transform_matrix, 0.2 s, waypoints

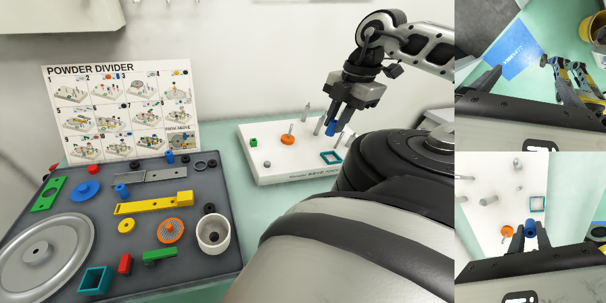R 160 -545 160, 1 1 -100, -90 43 0, 23. L 215 440 197, 0 0 -100, 0 -100 0, 110. Base. Head -47 42. Camera 97 -61 422, 51 -55 -67, -73 -68 0
right matrix: -0.432 -0.902 0.005 0.160 -0.902 0.432 0.010 -0.545 -0.011 0.000 -1.000 0.160; gripper: 0.023
left matrix: 1.000 0.000 0.000 0.215 0.000 -1.000 0.001 0.440 0.000 -0.001 -1.000 0.197; gripper: 0.110
base: 0.000 0.000 0.000
head: -0.823 0.732

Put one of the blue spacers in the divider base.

right matrix: -0.431 -0.903 0.004 0.147 -0.902 0.431 0.005 -0.586 -0.006 -0.001 -1.000 0.167; gripper: 0.000
left matrix: 1.000 0.000 0.001 0.215 0.000 -1.000 0.002 0.440 0.001 -0.002 -1.000 0.198
